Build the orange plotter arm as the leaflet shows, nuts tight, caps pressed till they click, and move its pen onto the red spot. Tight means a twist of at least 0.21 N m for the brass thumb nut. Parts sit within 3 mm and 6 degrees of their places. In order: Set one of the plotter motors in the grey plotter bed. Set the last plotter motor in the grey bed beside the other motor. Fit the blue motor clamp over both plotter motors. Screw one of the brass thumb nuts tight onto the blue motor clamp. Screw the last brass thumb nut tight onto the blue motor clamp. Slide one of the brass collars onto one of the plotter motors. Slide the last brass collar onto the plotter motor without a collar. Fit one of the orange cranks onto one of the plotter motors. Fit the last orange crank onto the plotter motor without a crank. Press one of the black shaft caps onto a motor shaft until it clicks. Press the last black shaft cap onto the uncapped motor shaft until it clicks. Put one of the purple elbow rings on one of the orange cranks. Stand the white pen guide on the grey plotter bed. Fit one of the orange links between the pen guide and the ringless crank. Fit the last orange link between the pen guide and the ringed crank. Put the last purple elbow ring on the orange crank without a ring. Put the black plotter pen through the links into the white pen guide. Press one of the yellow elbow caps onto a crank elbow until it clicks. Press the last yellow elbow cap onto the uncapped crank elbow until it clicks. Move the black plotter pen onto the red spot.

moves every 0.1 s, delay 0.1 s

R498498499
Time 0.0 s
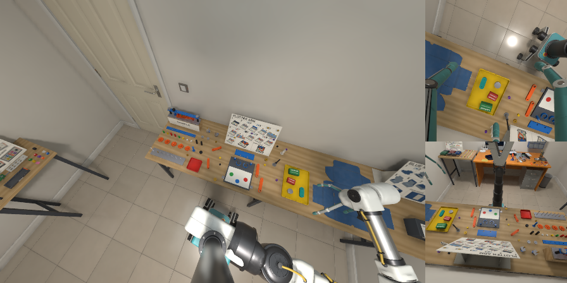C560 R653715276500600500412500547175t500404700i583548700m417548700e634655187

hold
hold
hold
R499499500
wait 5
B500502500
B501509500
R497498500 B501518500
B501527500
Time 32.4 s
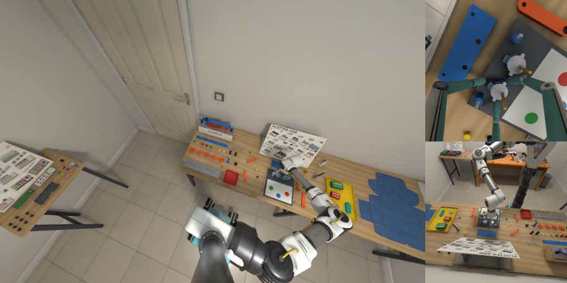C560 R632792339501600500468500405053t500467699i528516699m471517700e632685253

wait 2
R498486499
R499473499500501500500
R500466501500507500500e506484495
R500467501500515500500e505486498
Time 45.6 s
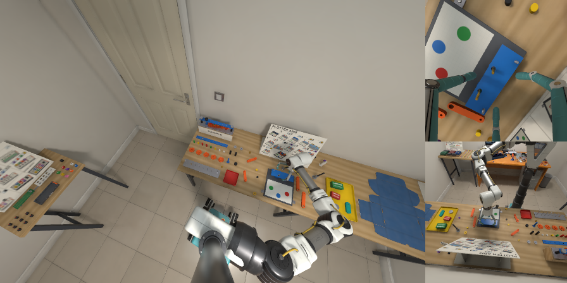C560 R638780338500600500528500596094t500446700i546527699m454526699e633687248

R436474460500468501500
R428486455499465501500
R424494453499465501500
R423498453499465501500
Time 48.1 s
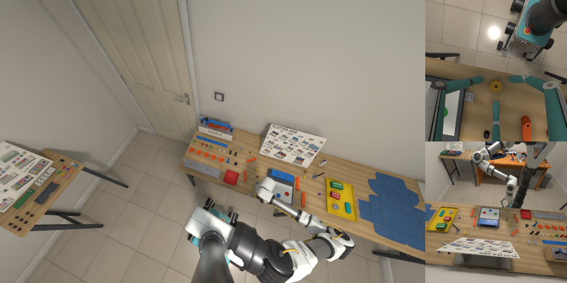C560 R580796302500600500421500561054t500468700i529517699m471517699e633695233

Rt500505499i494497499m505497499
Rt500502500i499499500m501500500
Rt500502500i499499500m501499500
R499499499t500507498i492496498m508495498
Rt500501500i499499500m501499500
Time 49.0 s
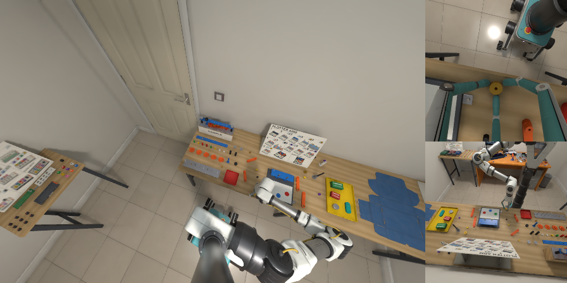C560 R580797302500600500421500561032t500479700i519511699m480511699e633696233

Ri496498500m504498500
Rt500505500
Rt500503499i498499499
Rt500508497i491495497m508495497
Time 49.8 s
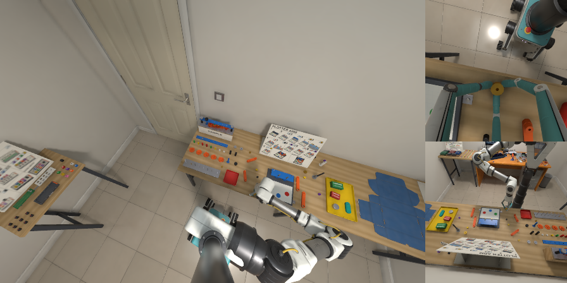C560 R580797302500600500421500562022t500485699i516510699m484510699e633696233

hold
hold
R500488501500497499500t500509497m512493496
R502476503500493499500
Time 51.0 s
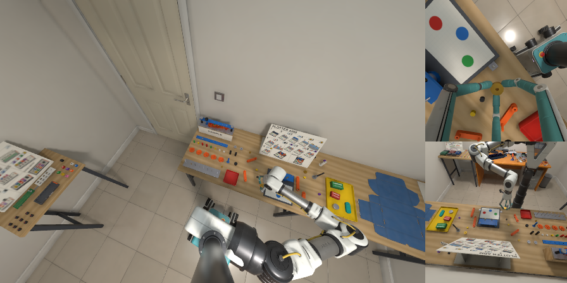C560 R592777315500600500400500493023t500485699i516510699m484510699e637682238

R536495538500450499500t500513496m517490494e499486521
R536496538500450500500i482489493e498487522
R536496538501450500500t500512496e497488522
R536496538501450500500e496490522
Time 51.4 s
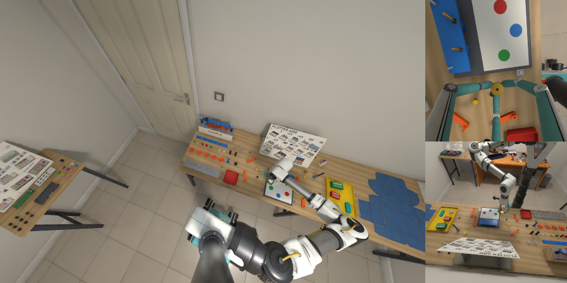C560 R604776327500600500419500441022t500485699i516510699m484510699e637677245

R536496538501451499500e494493525
R534496536501452499500e493495526
R530496532501460499500e493495523
R523497525501469499500
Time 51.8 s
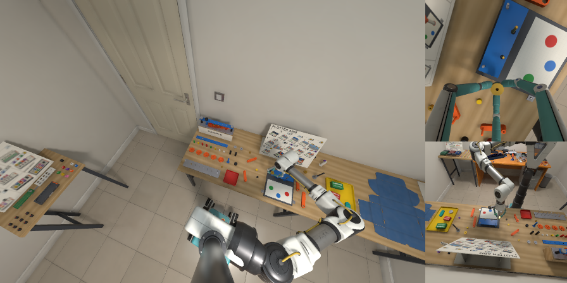C560 R617775340499600500466500406022t500485699i516510699m484510699e634674254

R515497516501481499500
Rt500510497i485491494m514491495
Rt500508498i487493496m512493496
hold
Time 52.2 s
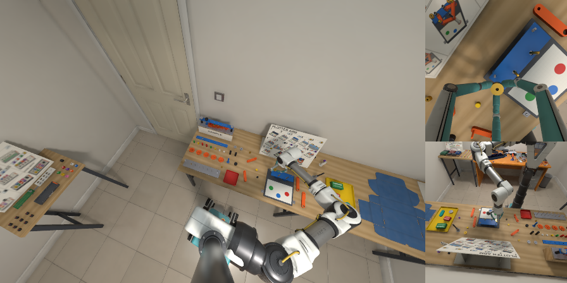C560 R621775344500600500482500402023t500485699i516510699m484510699e633673257

hold
hold
R503505503
R507512507499500500500
R508516507
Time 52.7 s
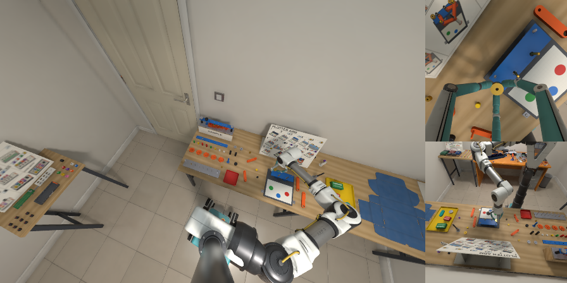C560 R621776345500600501482501402023t500485699i516510699m484510699e633674257

R505516506
R502510502
R500505500
hold
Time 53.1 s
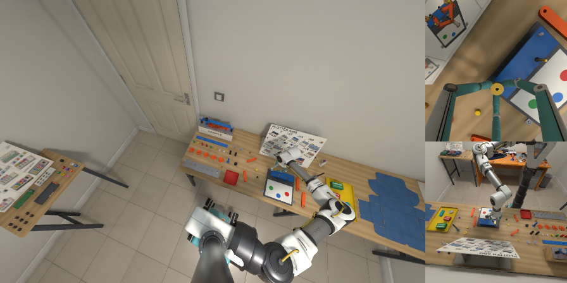C560 R624781347500600499482499402023t500485699i516510699m484510699e631676260

hold
hold
hold
R498500500
R498502500
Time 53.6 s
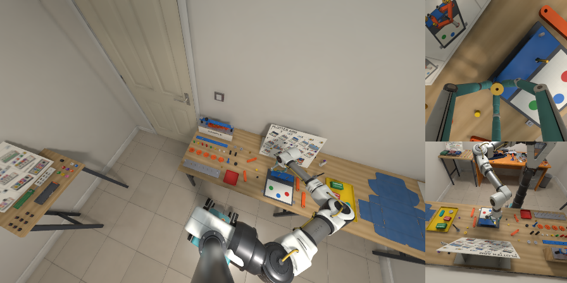C560 R624782347500600500483500402023t500485699i516510699m484510699e631677261

R499504500
R499505500
R499505500
R499506500
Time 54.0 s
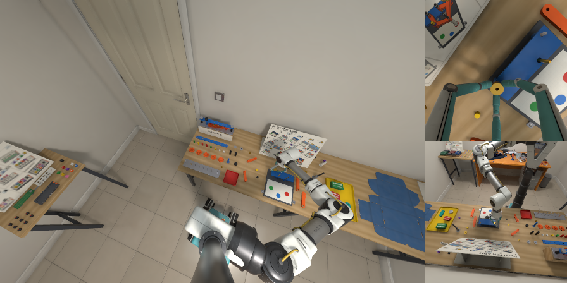C560 R624783347500600500483500402023t500485699i516510699m484510699e631677261

R499505499
hold
Ri486491495
Rt500510497i484490494m514491495
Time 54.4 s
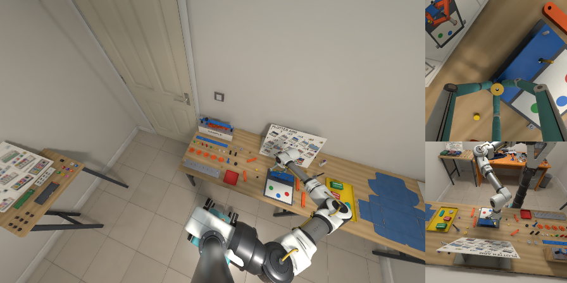C560 R624785347500600500483500402023t500485699i516510699m484510699e630678261

Rt500511496i482489493m516490494
R499500500t500512496m517490493
hold
R498499499
R498499497500504500500
R498499497500522500500
R499499498500543500500t500510497i484491494m514492495
R499499498500559500500t500509498i485494495m511493496e500504498
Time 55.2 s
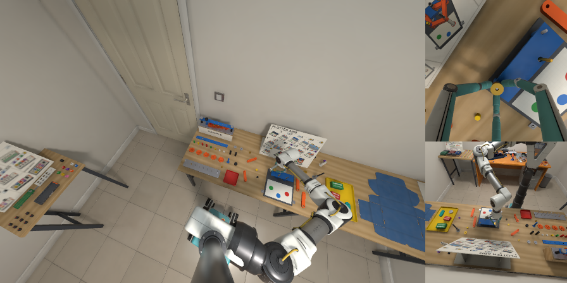C560 R624785347500600500476500403022t500485699i516509699m485510698e630679261

R499499498500567500500t500511497i483493494m513491495
R498499498500569500500t500512496i482493494m515490495
R498499499500570500500t500514495i481492493m516490494
R498499499500571500500e499507499
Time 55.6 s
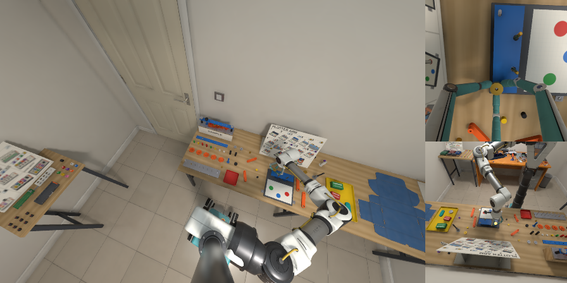C560 R624785346500600500420500440022t500484699i516508699m485509698e631680260

R498500499500571500500t500513496
R497499499500571500500
R497499500500571500500
R497499500500571500500e498507499
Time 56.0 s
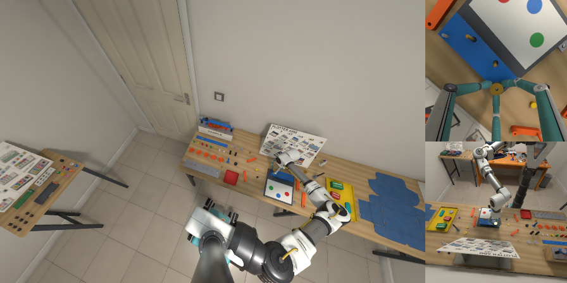C560 R624785346500600500401500515022t500484699i516509699m485509699e630682259

R498499500500570500500
R498499501500570500500
R498499501500570500500
R498499501500571500500e498508499
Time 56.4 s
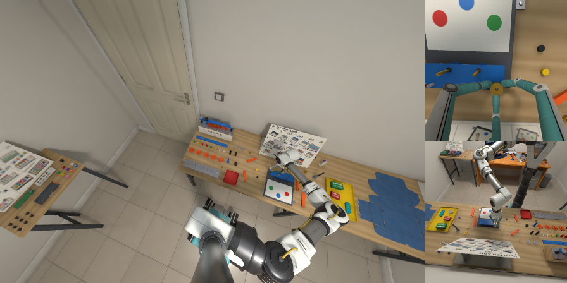C560 R624785346500600500440500580022t500484699i516509699m485509699e630685258

R498499501501571500500
R498499501501571500500
R499499501501571500500e498508498
R499499501500571500500
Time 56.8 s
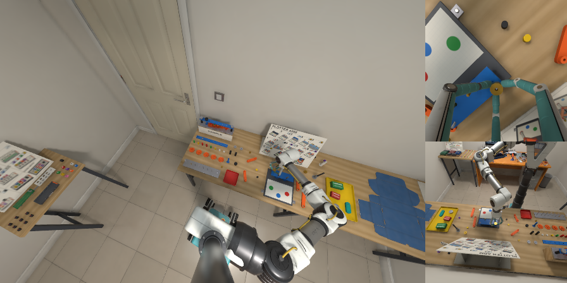C560 R623784346500600500525500597022t500484699i516509699m484509699e629688257

R499499501500571500500
R499500501500571500500
R499499501500570499500e497509498
R499499500500570499500
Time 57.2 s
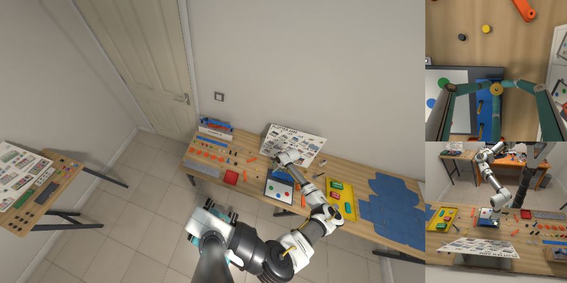C560 R623785346500600500581500559022t500484699i515509699m484509699e628690257

R500499500500571499500
R500500500500571500500e496510498
R500500500500571500500
R500499500500571500500
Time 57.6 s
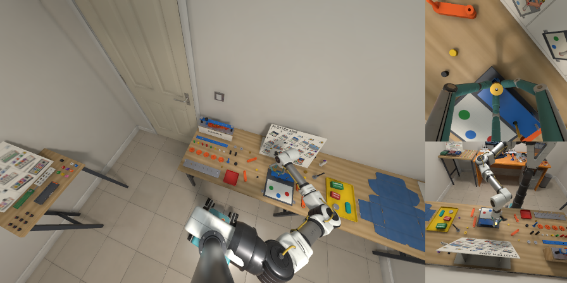C560 R623785346500600500599500484022t500484699i515509699m484509699e627693256

R500500499500567499500e496510498
R499499499500549499500i483492494
hold
hold
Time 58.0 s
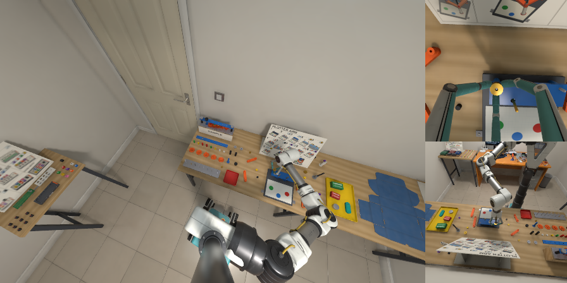C560 R624785347500600500563500422022t500484699i515509699m484509699e626697256

hold
R499500499500501500500
hold
R499499499t500507498i491496497m508495497
R499497499t500499500i500500501m500500501
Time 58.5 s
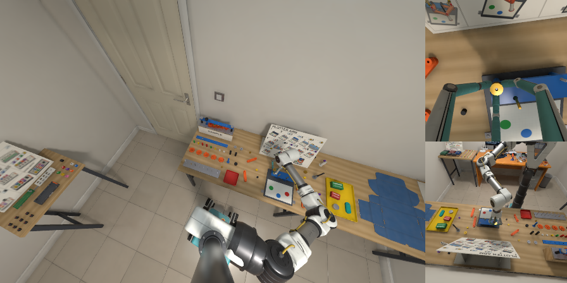C560 R624785346500600500555500416022t500484699i516509699m484509699e626697255

R499496499500498500500i501500500m499500500
R499494499500494500500t500499500i501501500m499501500
R499494499500480500500t500499499i501501499m498501499
R499495500500459500500t500498500i502502500m498502500
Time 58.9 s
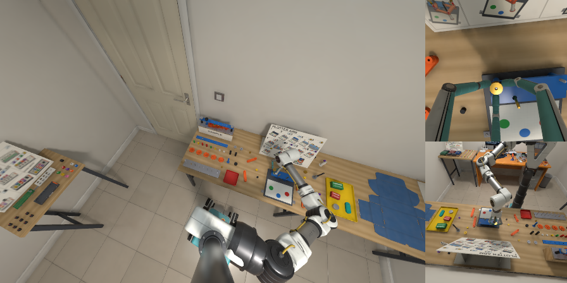C560 R624784346500600500558500419027t500481700i517510699m483509699e626697255

R499497499500440500500t500493500i505503500m495503500e504490502
R499498500500429500500t500493500i503502500m497502500
R499498499500425500500t500496500i502501501m498501501
R498498500500424500500e504488502
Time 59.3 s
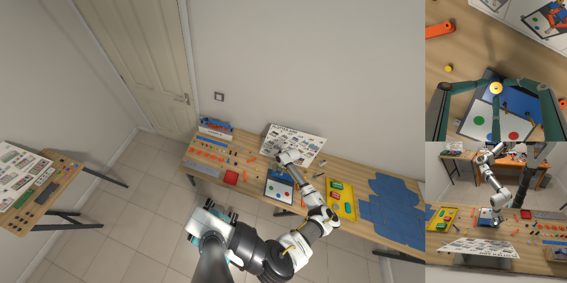C560 R624783346500600500595500469038t500474699i521512699m479512699e627694256

R498498500501423500500
R499498500500423500500
R499498499500423500500e504489502
R499498500500423500500m500501500
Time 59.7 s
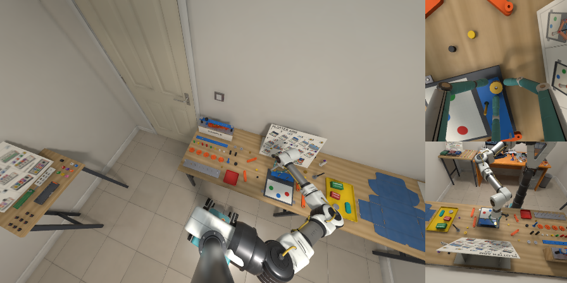C560 R624783346500600500585500552038t500474699i522512700m478512700e628690256

R498499499500423500500
R498498500500423500500e502490503
R498498499500423500500
R499498499500423500500
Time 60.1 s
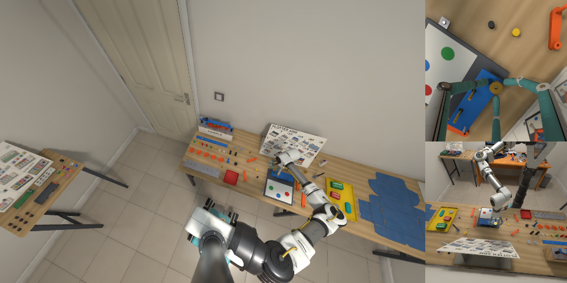C560 R624783346500600500516500599038t500474699i522512700m479513700e629687257

R499499499500423500500e502491504
R499499499500423500500
R499498500500424500500
R498498500500424500500
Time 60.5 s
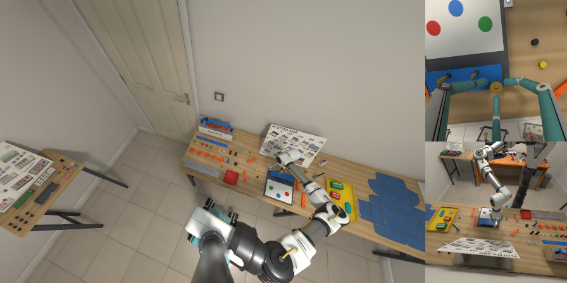C560 R624783346500600500436500577038t500474699i522512700m479513700e630684258

R499498500500423500500e501491504
R499498500500423500500
R499498499500423500500
R498498499500423500500
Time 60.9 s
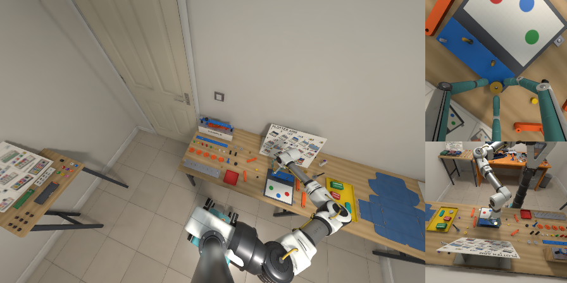C560 R624783346499600500400499502038t500474699i522512700m479513700e631681259

R498499499500423499500e500494503
R498499499500423500500
R498499500501423500500
R499500500500423500500e500493504
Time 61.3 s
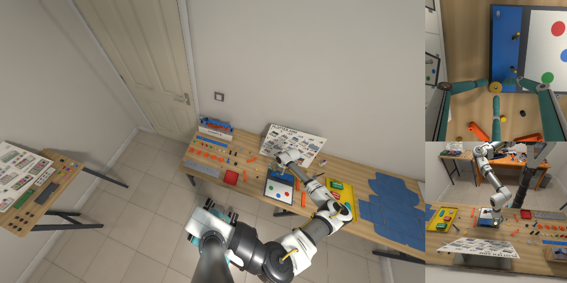C560 R624783346500600500442500419038t500474699i522512700m479513700e631679260

R499501500500432500500
R499503500500447500500
R499503500500466500500
R499502499501482500500
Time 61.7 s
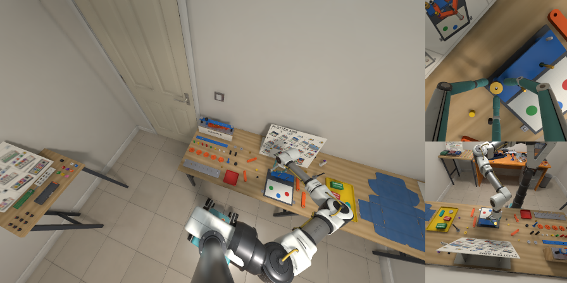C560 R624784346500600499503499400038t500474699i522512700m479513700e631678261

hold
hold
hold
hold
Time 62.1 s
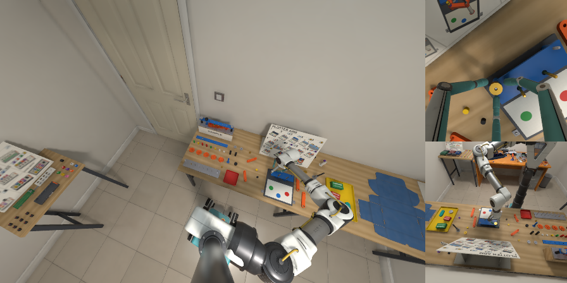C560 R624785346500600500509500400038t500474699i522512700m479513700e631678260

Rt500505500i495497500m505497500
hold
Rt500505500i495497500m505497500
Rt500505500i497498500m503498500
Rt500505499i493496498m506496498
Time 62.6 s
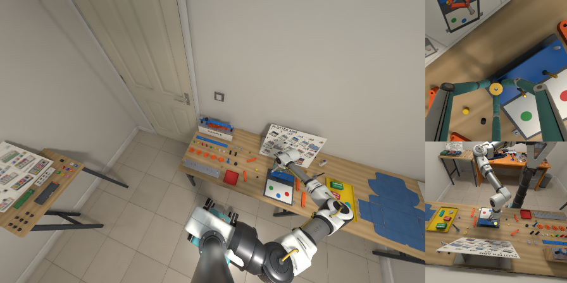C560 R624785346500600500509500400027t500480699i517509700m483510700e631678260

Rt500510496i485492494m514491494
Rt500515494i478488491m521487491
Rt500513495i481489492m518489492
Rt500515495i479488491m521488491
Rt500516494i478487490m523487490
R498498500500512500500i477486490
R498498500500534500500
R498498500500555500500e499504500
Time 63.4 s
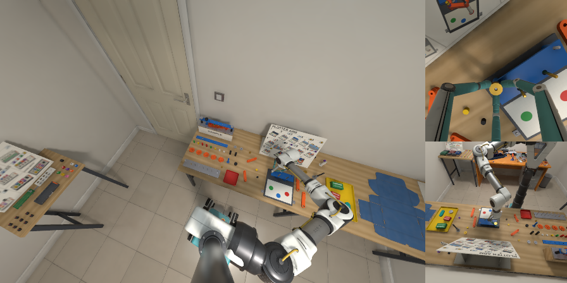C560 R624785346500600500507500400022t500483698i515508699m485509699e631678260

R499498500500567500500
R499498500500572500500
R499498500500573500500t500516495i476488490
R499498499500574500500e499507500
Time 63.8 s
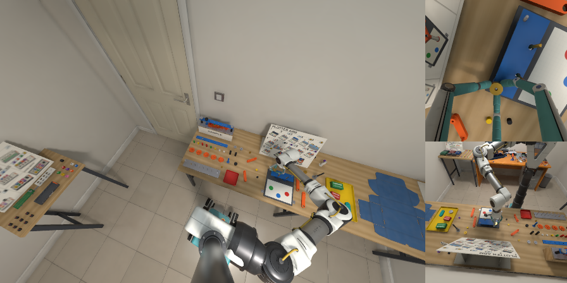C560 R623785346500600500444500417022t500483698i516507699m486510699e630680260

R499498499500574500500
R499498499500574500500i475488490m521485491
R499498499500574500500e499507499
R499498499500574500500
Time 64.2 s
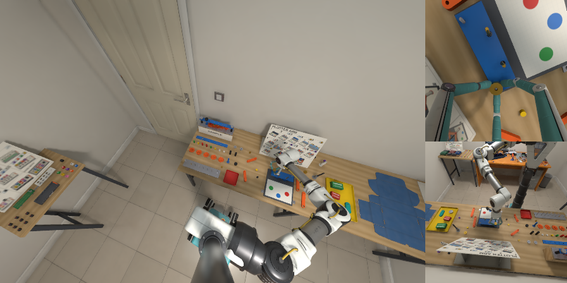C560 R624785346500600500401500484022t500483698i515508699m486510699e630682259

R498498500500574500500
R498498500500574500500
R499498500500574500500e498507500
R499498500499574500500
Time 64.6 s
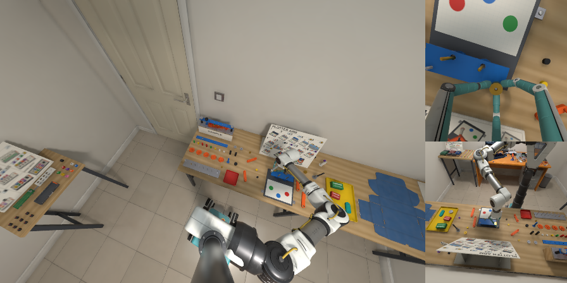C560 R624785346500600501421499562022t500483698i515508699m486509699e630685258

R499498500500574500500
R499498499500575500500
R499498499500575500500e498508498
R498498499500574500500
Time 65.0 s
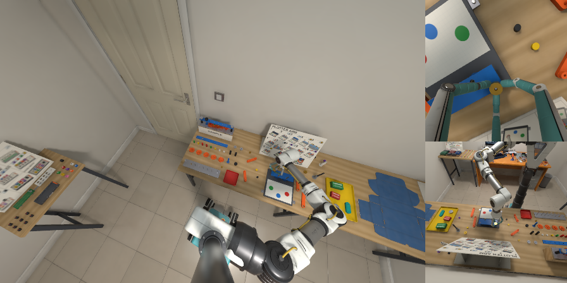C560 R624785346500600500492500600022t500483698i515508699m486509699e629687257

R498498500500574500500
R498498499500574500500
R498498499500574500500e497510499
R498498499500574500500
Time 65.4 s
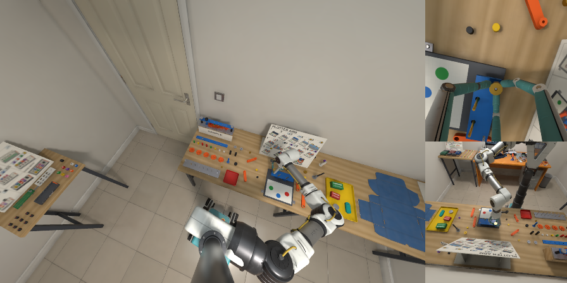C560 R624785346500600500568500573022t500483698i515508699m486509699e628690257

R498498500500574500500
R498498500500574500500e496510499
R498499500500574500500i475489490m522485490
R499498500500574500500
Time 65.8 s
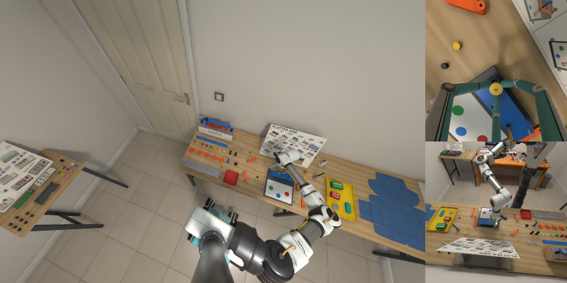C560 R623785346500600500599500489022t500483698i515508699m485509699e627694256

R499498499500574500500e496511499
R498498499500562500500
R498498499500540499500
hold
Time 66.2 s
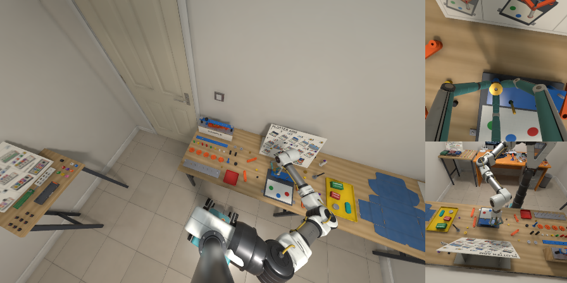C560 R624785346500600500569500427022t500483698i514509699m485508699e626697255

hold
R498498500500502500500t500516495i476487489m523486490
hold
Rt500512497i482490493m517490494
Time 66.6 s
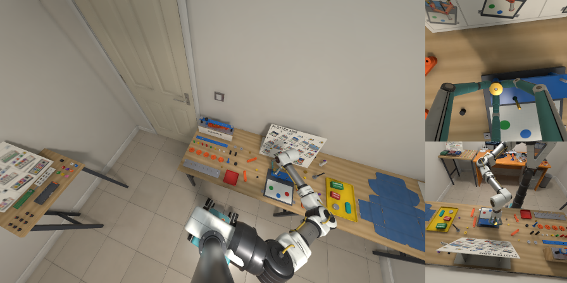C560 R623785346500600500556500417022t500483698i514509699m485508699e625698255

R499497500t500504499i494497498m506496498
R499495500500499500500t500499500i500501500m499500500
R499494500500496500500t500499500i501501500m499500500
R499493500500489500500t500498500i501501500m499500500
R499494499500470500500t500498500i502501500m499501500
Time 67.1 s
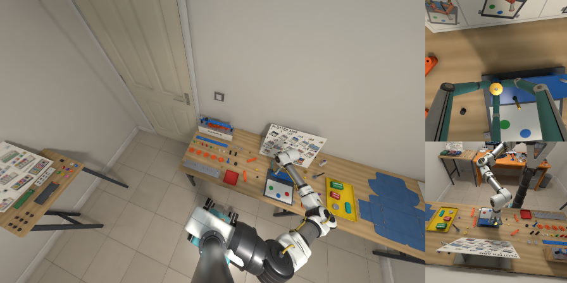C560 R623785346500600500557500417026t500481698i516510699m483510699e626697255

R499496499500449500500t500496500i503502500m497502500e505488502
R499498499500433500500t500498500
R499499500500426500500i503502500m497502500
R499499499500424500500t500499501
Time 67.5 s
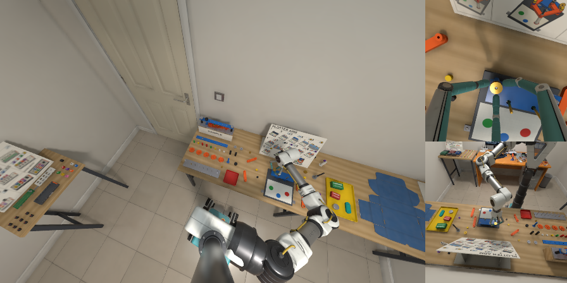C560 R624783346500600500592500460033t500478698i519512699m480512700e627694256

R499499499500424500500t500498501i502500500e504489502
R499498499500424500500t500498501i501500500m499500500
R499498499500423500500t500498500i501500500m499500500
R499498500500423500500
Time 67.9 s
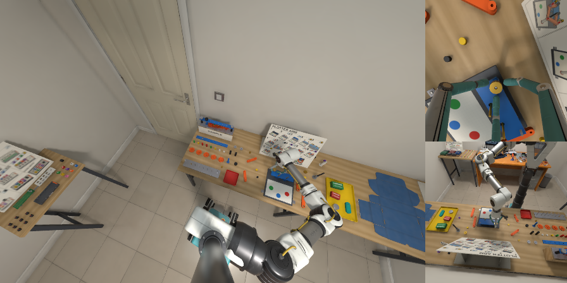C560 R624783346500600500594500533037t500476699i521512699m479512700e628691256

R498498500500423500500e503489503
R498499499500423500500
R499498500500423500500
R499499499500423500500
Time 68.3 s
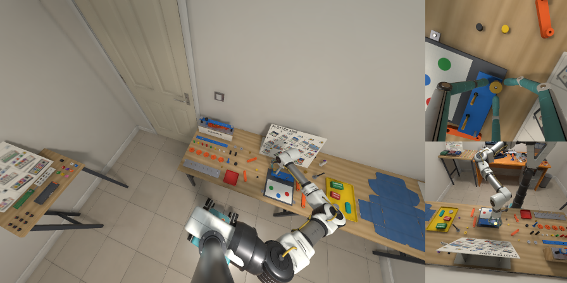C560 R624783346500600500526500596038t500475699i522513700m478512700e629687257

R499498500500423500500e502490503
R498498500500423500500
R498498500500423500500
R498498499500424500500
